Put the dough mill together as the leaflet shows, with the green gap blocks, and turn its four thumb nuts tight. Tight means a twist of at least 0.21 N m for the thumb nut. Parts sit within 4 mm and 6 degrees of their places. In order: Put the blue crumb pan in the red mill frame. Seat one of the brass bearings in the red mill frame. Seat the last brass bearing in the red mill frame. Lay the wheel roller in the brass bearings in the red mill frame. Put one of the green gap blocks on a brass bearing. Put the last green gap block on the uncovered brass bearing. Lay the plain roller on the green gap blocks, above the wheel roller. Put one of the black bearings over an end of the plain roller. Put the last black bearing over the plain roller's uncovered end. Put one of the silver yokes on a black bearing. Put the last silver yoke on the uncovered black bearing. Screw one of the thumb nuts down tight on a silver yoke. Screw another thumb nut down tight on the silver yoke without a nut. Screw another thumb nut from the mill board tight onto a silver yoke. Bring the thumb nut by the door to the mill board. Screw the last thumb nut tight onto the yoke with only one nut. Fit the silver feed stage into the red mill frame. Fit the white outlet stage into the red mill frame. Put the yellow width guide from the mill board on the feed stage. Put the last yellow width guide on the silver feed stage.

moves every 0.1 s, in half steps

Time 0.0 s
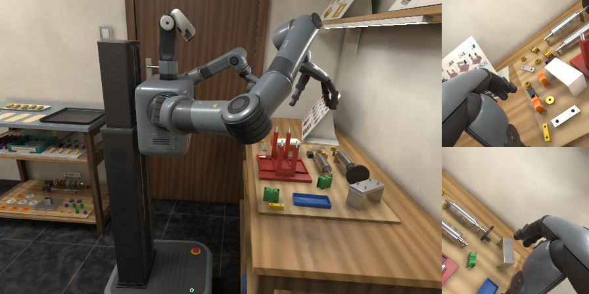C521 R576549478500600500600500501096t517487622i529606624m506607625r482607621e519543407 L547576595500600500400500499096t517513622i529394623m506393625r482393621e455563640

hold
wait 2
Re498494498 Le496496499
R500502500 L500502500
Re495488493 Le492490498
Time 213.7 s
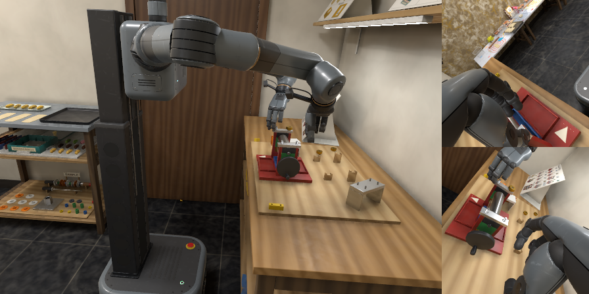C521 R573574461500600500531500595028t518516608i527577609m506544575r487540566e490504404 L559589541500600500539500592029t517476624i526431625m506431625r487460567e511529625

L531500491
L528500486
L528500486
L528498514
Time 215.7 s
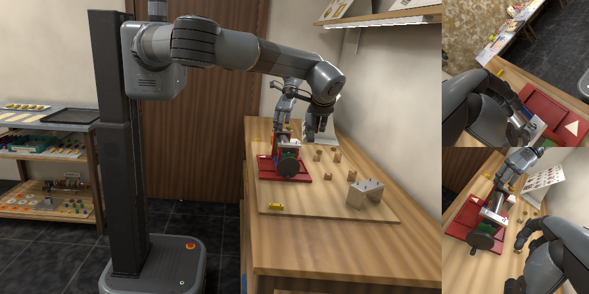C521 R573574461500600500531500595028t518516608i527577609m506544575r487540566e490504404 L566589538500600500539500592029t517476624i526431625m506431625r487460567e515530620

L524500547
L504500546
L480500526
L468500513
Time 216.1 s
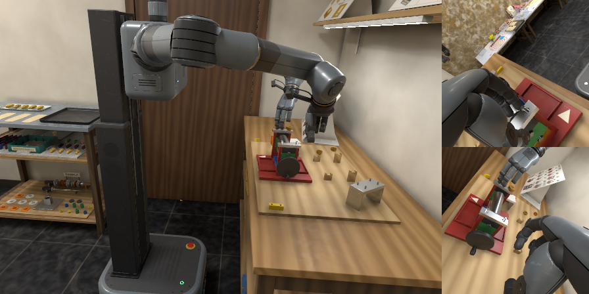C521 R573574461500600500531500595028t518516608i527577609m506544575r487540566e490504404 L567589545500600499539501592030t517476624i526428625m506431625r487460567e512529624

L466500513
L470500514
L469502509
L471502483
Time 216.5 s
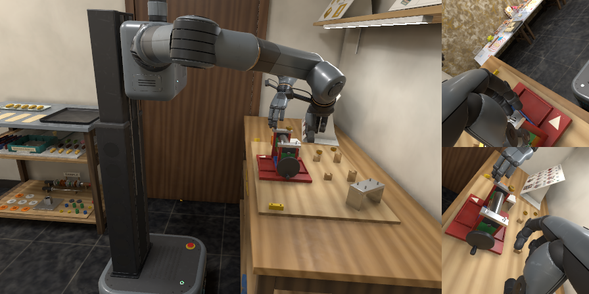C521 R573574461500600500531500595028t518516608i527577609m506544575r487540566e490504404 L560589548500600500539500592030t517476624i526431625m506429625r487460567e508528628

L476500454
L497500458
L519500478
L531500491
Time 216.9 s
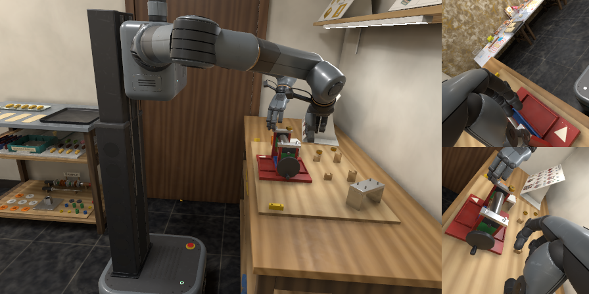C521 R573574461500600500531500595028t518516608i527577609m506544575r487540566e490504404 L559589541500600500539500592029t517476624i526431625m506431625r487460567e511529625

L531500491
L530500486e522496476
L526498483e519496478
L522498501
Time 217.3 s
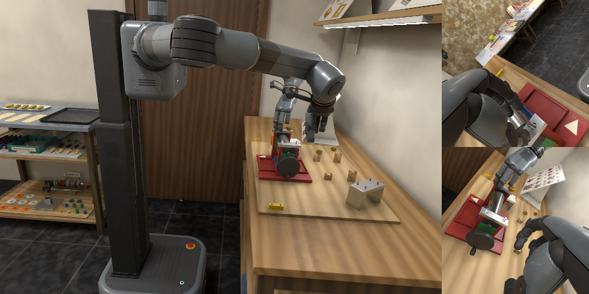C521 R573574461500600500531500595028t518516608i527577609m506544575r487540566e490504404 L566589538500600500539500592029t517476624i526431625m506431625r487460567e515529620

L516500522
L507500522
hold
hold
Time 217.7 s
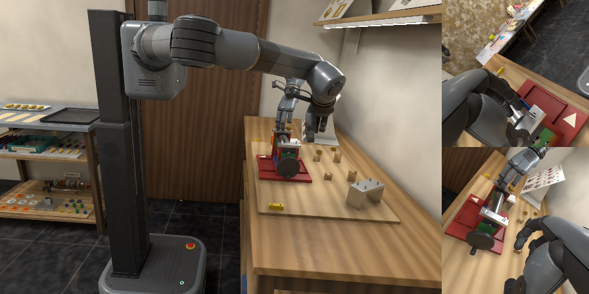C521 R573574461500600500531500595028t518516608i527577609m506544575r487540566e490504404 L568589541500600500539500592029t517476624i526431625m506431625r487460567e515529621

hold
hold
hold
L505500515
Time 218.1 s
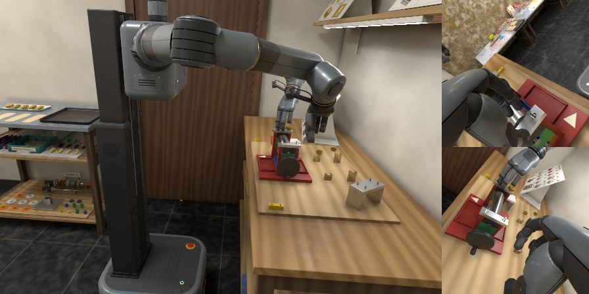C521 R573574461500600500531500595028t518516608i527577609m506544575r487540566e490504404 L568589541500600500539500592029t517476624i526431625m506431625r487460567e515529621

L508500526
L497500524
L478500516
L469500511
